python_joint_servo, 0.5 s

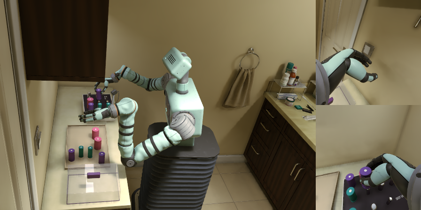R joints 21 54 5 130 73 -89 110, 500 -272 1018, 36 61 -71, 86 -50 0, 26, tips 12 20 104, 17 58 105, 3 59 105. L joints 56 14 10 132 32 -130 128, 540 266 1212, 89 -30 -33, -36 -93 -11, 31, tips 13 -17 104, 18 -61 105, 4 -61 105. Torso joints 228. Base. Camera 432 1388 2013, -16 -83 -53, -99 10 14
right.servo_j([0.374, 0.947, 0.084, 2.263, 1.267, -1.554, 1.917])
right.gripper.move(0.026)
right.move_thumb(0.012, 0.020, 0.104)
right.move_index(0.017, 0.058, 0.105)
right.move_middle(0.003, 0.059, 0.105)
left.servo_j([0.969, 0.244, 0.173, 2.306, 0.554, -2.268, 2.228])
left.gripper.move(0.031)
left.move_thumb(0.013, -0.017, 0.104)
left.move_index(0.018, -0.061, 0.105)
left.move_middle(0.004, -0.061, 0.105)
torso.move(0.228)
base.move(0.000, 0.000, 0.000)

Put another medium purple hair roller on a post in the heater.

right.servo_j([0.330, 0.937, 0.105, 2.261, 1.248, -1.524, 1.884])
right.gripper.move(0.011)
right.move_thumb(0.013, 0.030, 0.102)
right.move_index(0.017, 0.051, 0.103)
right.move_middle(0.003, 0.056, 0.104)
left.servo_j([0.969, 0.244, 0.173, 2.305, 0.553, -2.268, 2.229])
